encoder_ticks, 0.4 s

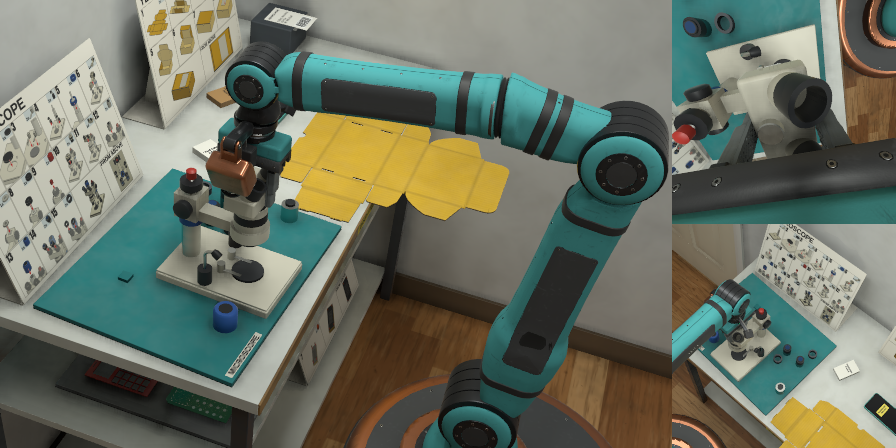R joints 6 -13 110 0 83 -84, 519 -51 207, 0 0 -100, -98 21 0, 56. Camera 249 1182 1158, 8 -78 -62, -98 -18 10
2120,1898,3296,2047,2995,1089,56

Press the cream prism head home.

2121,1898,3291,2047,3000,1088,46
